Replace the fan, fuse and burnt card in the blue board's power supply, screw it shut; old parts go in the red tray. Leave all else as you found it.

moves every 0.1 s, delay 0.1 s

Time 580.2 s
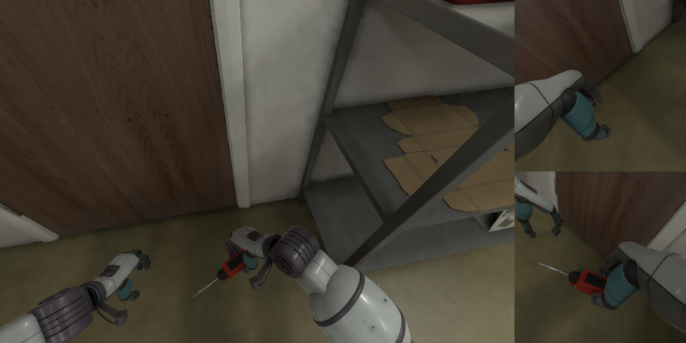C552 R487678302480597485440500580036t522528653i530584654m506585655e595648213 L409691291500600499498499400058t521481653i530403655m505403655e339584189 E494552

R500499500
hold
hold
R500498500 L500499500
R500496500e501498501 L500497500e500498498
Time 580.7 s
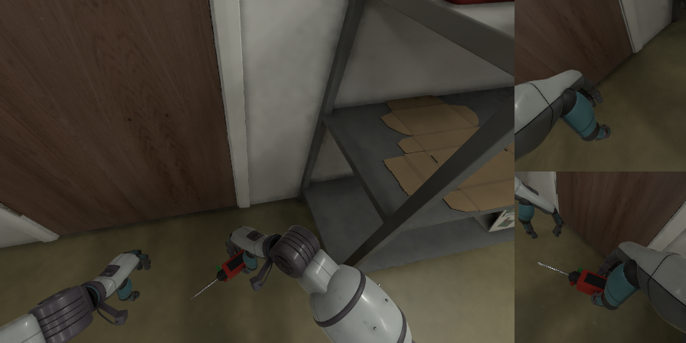C552 R487678302480597485440500580036t522528653i530584654m506585655e595647213 L409691291500600499498499400058t521481653i530403655m505403655e339584189 E494552

R500493500e501495501 L500494500e502498495
R500490500e500492501 L500491500e503496493
R500486500e499490500 L500487500e503494493
R500482500e499488500 L500484499e502490493
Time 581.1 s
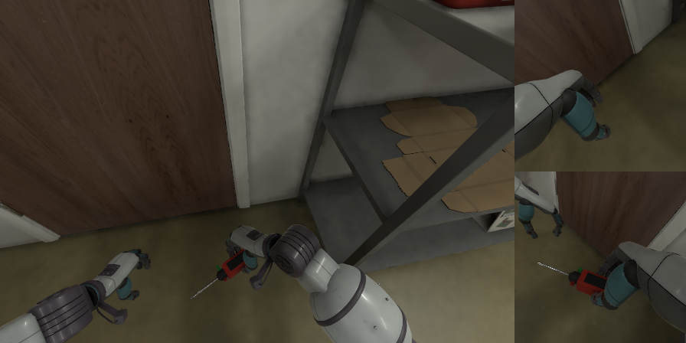C552 R487678303480597485440500580036t522528653i530584654m506585655e595647214 L409690291500600499498499400058t521481653i530403655m505403655e339584187 E494552

R500478500e499484501 L500479500e502487492
R500475500e500481501 L500476500e503485492
R500472500e500479502 L499473501501500500500e503482492
R500471500e499478502 L500472500e502481493
